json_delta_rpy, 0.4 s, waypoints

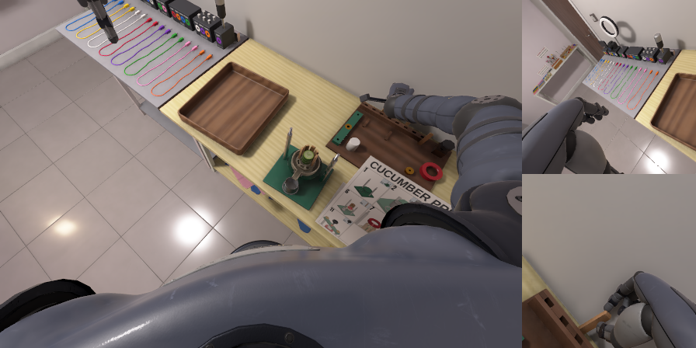R 599 -646 82, 18 -38 -91, 75 -54 37, 7, tips 15 31 125, 16 63 125, 6 44 74, -10 40 66, -21 39 60. L 560 170 525, 1 0 -100, -97 -26 -1, 96, tips 15 12 123, 21 -106 124, 4 -106 125, -13 -107 122, -28 -104 102. Base. Head -12 66. Camera 108 -13 755, 40 -8 -91, -21 -98 0

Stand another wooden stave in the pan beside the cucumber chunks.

{"right": {"position": {"x": 0.1, "y": -0.1, "z": 0.4}, "rotation": {"roll": -0.1, "pitch": 0.0, "yaw": 0.1}, "grip": 0.00, "thumb": {"thumb_x": 0.1, "thumb_y": 7.2, "thumb_z": 0.1}, "index": {"index_x": 1.0, "index_y": -6.5, "index_z": 0.5}, "middle": {"middle_x": 0.0, "middle_y": -0.1, "middle_z": 0.0}, "ring": {"ring_x": -0.1, "ring_y": 0.3, "ring_z": -0.4}, "little": {"little_x": 0.4, "little_y": 0.1, "little_z": -0.3}}, "left": {"position": {"x": 0.1, "y": -0.3, "z": -0.3}}, "base": {"forward": 0.0, "left": 0.0, "turn_left": -0.1}}
